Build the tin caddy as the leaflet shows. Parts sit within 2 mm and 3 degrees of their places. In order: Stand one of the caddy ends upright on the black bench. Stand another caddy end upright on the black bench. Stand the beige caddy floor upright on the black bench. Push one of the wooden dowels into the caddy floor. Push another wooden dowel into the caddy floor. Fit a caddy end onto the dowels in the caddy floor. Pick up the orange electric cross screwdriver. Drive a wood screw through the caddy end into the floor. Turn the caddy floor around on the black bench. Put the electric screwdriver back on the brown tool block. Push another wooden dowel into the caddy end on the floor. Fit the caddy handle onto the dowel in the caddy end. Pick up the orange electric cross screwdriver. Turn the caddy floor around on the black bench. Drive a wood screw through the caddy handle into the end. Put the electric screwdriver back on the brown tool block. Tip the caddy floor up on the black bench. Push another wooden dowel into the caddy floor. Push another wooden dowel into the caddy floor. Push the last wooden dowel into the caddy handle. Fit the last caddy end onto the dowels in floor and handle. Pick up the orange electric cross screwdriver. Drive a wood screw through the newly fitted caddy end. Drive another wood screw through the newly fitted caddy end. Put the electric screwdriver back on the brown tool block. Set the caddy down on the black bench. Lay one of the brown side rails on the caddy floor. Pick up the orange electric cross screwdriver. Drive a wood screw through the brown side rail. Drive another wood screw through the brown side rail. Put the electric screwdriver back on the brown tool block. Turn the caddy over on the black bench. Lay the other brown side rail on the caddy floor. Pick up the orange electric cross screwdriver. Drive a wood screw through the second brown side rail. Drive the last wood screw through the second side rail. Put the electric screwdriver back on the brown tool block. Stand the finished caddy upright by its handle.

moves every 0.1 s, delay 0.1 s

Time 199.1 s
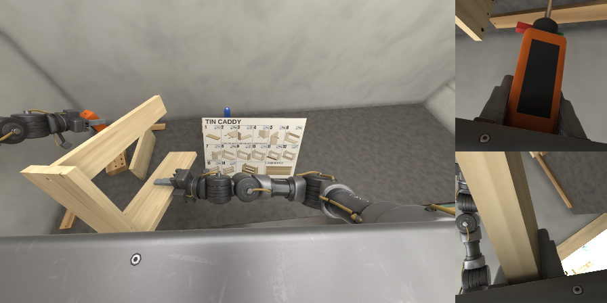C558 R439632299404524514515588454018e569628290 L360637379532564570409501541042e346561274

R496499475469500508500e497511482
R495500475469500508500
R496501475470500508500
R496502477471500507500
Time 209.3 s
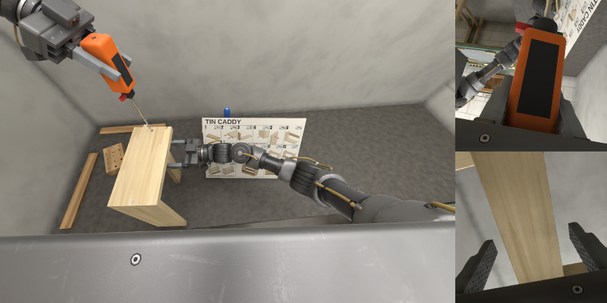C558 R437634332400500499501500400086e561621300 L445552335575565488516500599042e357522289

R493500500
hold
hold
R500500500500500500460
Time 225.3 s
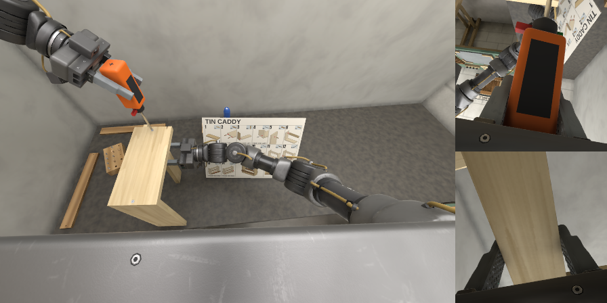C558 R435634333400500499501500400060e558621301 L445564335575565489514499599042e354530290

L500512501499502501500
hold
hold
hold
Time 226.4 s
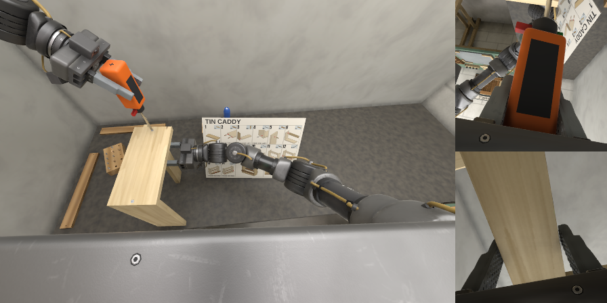C558 R435634332400500498502500400078e558621301 L445564335575565489515499599042e354530290

hold
R501501503 L500512502
R512501503 L500508502
R526501502500500500466 L500502501
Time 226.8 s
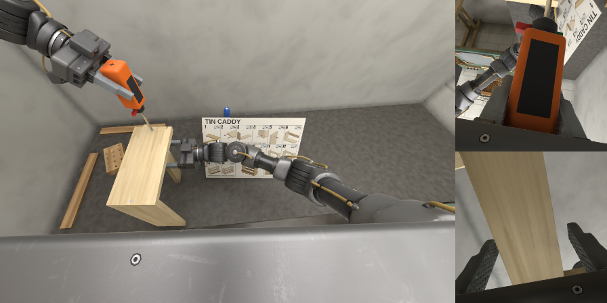C558 R437634332400500498502500400084e560621301 L445564335575565489515500599042e355529290

R542503497 L501492502e502492501
R549505487 L504484505500500501500e506487504
R541509467 L513483518501497500500e512489513
R527514448500500501500 L521494530501494500500e518494522
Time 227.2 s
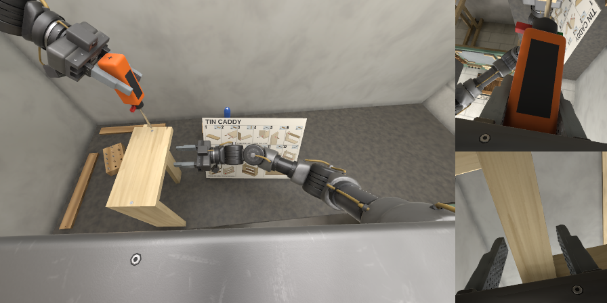C558 R454636326400501498502500400050e577624295 L447560337575565489514500599042e358526291

R518518437e529519460 L526515540500492500500e521504529
R515519435500501500500e526518458 L526533546500491500500e522513531
R514519436e524516457 L526545547500491500500e523520531
R514519436e520514456 L526547546500490500500e524522530
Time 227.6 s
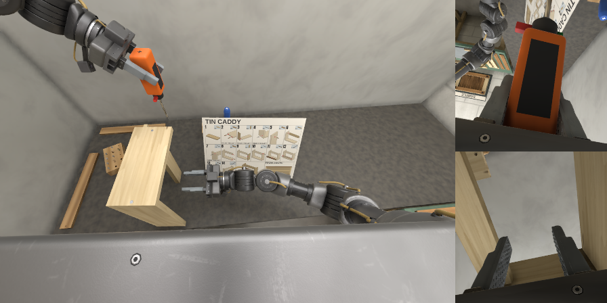C558 R460643300400501499501500400050e588631278 L458570354576565497504501600042e367530304

R511517439500500501500e515512458 L527548544500490500500e526524529
R505514446e509510463 L527547543501491500500e528526528
R495510466e498508477 L526548542501491500500e530527527
R488505485500500500500e490505491 L524549543500491500500e532528525
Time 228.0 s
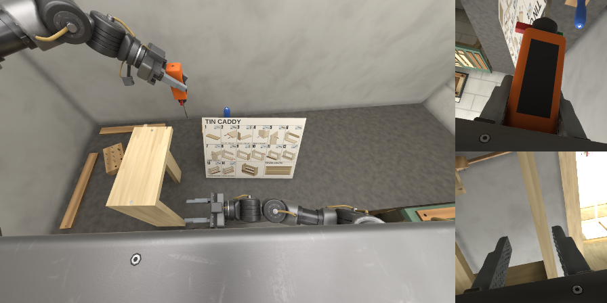C558 R462648280400500499501500400050e591635264 L469589372575565506492500600042e378540316

R490502497e491503499 L524550543500491500500e535529524
Re496501501 L524551543500491500500e539530523
R500500500 L525550542501491500500e541531520
L525548539501492500500e544531518
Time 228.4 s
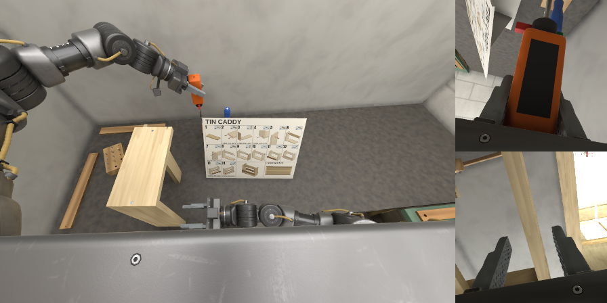C558 R459649279400500499501500400050e589636263 L479609389574565514480501598042e395551324

R500500499 L519547532501493500500e540530514
L513544523500495500500
L506534512500497500500
L502523504
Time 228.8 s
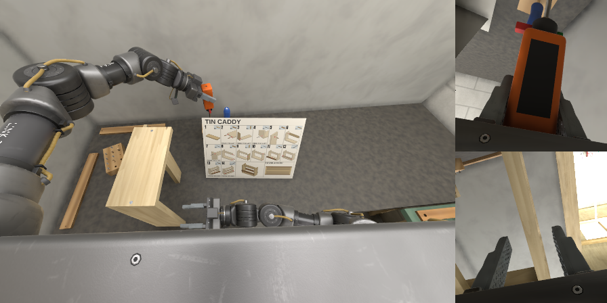C558 R459649279400500499501500400050e589636263 L485628398573565519474501597042e408562328

L499510500
L499503499
hold
hold
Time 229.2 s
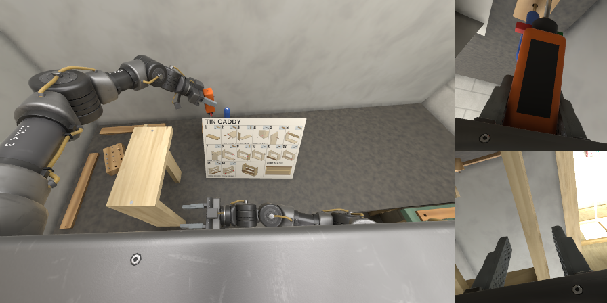C558 R459649279400500499501500400050e589636264 L485629399573565520474501596042e409564328

hold
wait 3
R500501500
hold
hold
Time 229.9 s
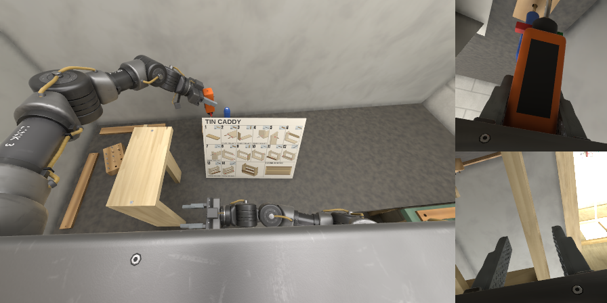C558 R459649279400500499501500400050e589636263 L485629399573565520474501596042e409564328

hold
R496500499500501500500
R490499499
R481499499
R473500500500501500500
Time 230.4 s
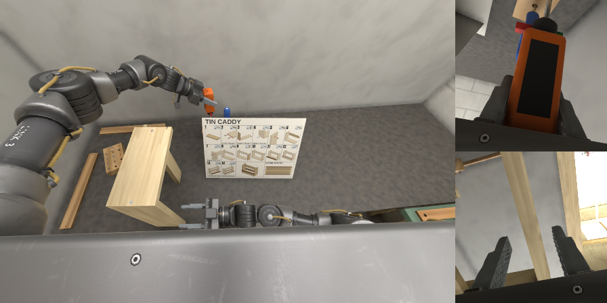C558 R457649279400500500500500400050e585637263 L485629399573565520474501596042e409564328

R466500500
R463500499
R464499499
R467500499
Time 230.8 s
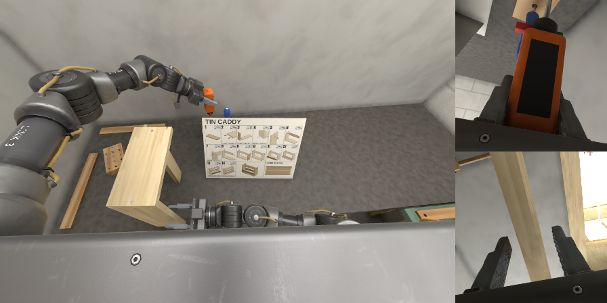C558 R443649279400499501499500400050e572639264 L485629399573565520474501596042e409564328

R476500499
R486500499
R494500500
hold
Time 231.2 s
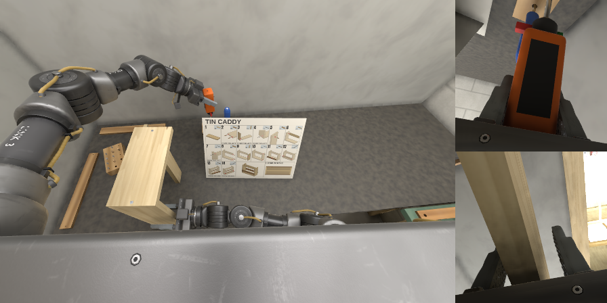C558 R435649279400500501499500400050e565640264 L485629399573565520474501596042e409564328

hold
R501500499501500500460
R501500499501500500460
R500500499500500500460
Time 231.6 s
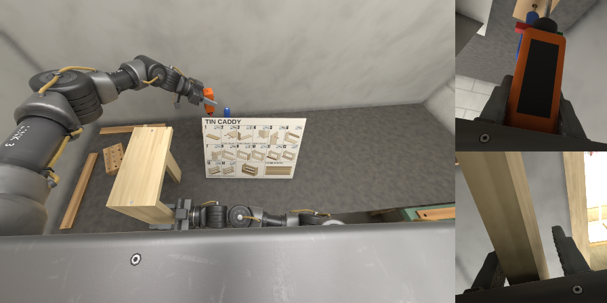C558 R434649279400500501499501400037e565640264 L485630399573565520474501596042e409564328

R500500500500500500463
hold
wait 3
L500501500
L500504500
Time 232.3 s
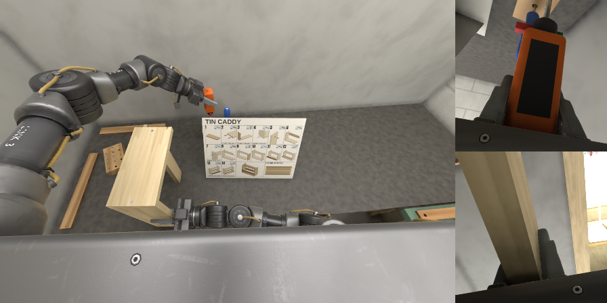C558 R434649279400500501499500400018e565640264 L485630399573565520474501596042e409564328

L500509500
L499513500
L499515500500500501500
L499515500
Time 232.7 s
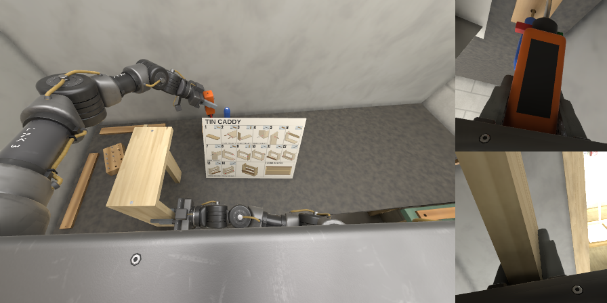C558 R434649279400500501499500400018e565640264 L485635399573566520474501596042e411567328

L500511499
L500508499
L500504500
hold
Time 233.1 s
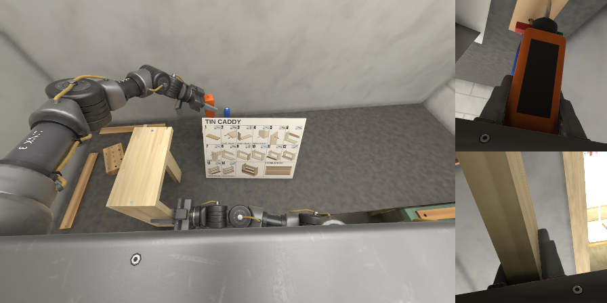C558 R434649279400500501499500400018e565640264 L485638399573566519474500596042e413569328

hold
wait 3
L499499499
hold
hold
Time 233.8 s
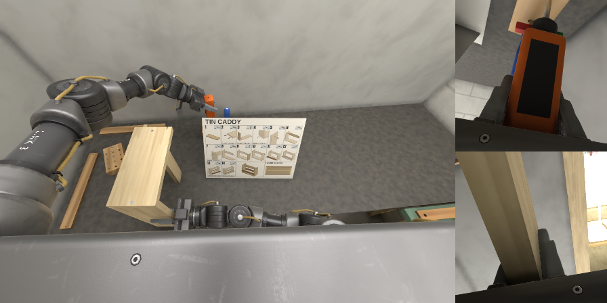C558 R434649279400500501499500400018e565640264 L485638399573566520474500596042e413569328

hold
L499506500
L499513500
L499521500
L499522500
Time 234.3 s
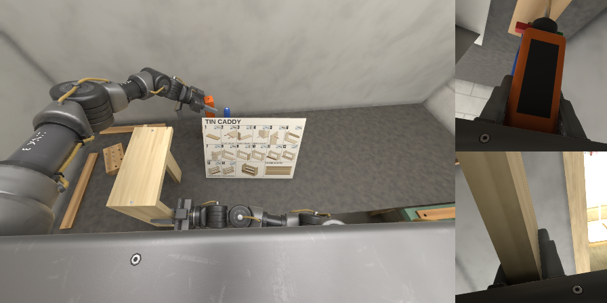C558 R434649279400500501499500400018e565640264 L485642399573565520474501596042e415572328

L500520499
L500512500
L500506499
hold
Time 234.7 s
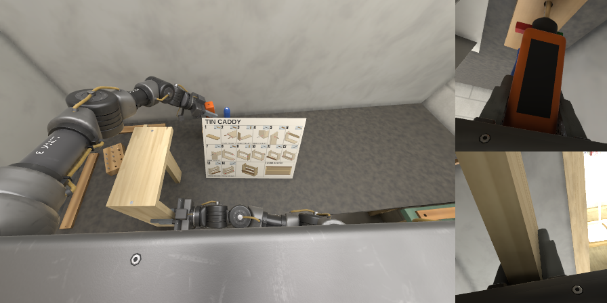C558 R434649279400499501499500400018e565640264 L485649399573566520474501596042e418576327

L499500500
hold
hold
L500501500500500500524
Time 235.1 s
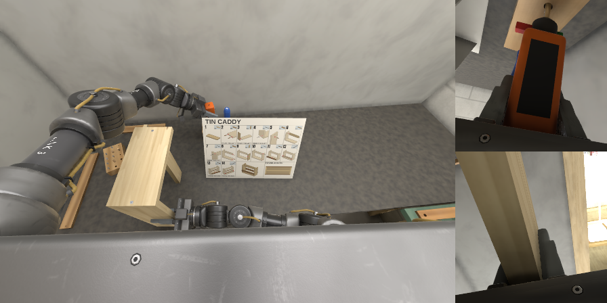C558 R434649279400499501499500400018e565640264 L485649399573566520474501596042e418576327

hold
hold
hold
hold
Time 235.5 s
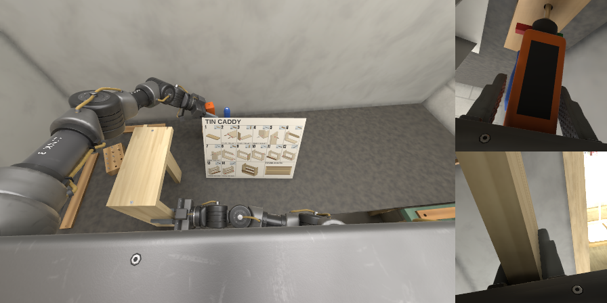C558 R434649279400499501499500400018e565640264 L485649399573565520474501596066e418576327

hold
R500497500 L494495498
R500491500 L485487496
R500484501502500499500 L472475493
